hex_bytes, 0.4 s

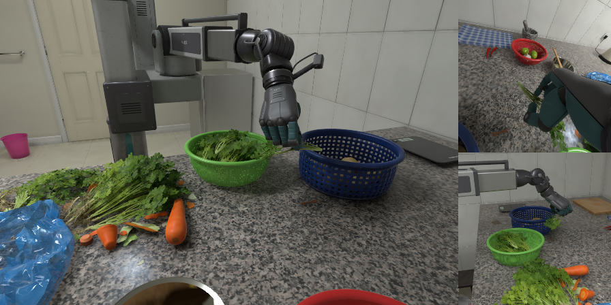R 142 211 509, 31 95 -4, -30 6 -95, 3, tips 18 30 104, 19 62 105, 7 33 78, -8 30 70, -17 31 62. Camera 375, 0 39 92, 100 0 0

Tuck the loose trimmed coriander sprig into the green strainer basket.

46261A5AB71772BB4EFFD8008008008008008008008008007F67F87EF8057FA7EE
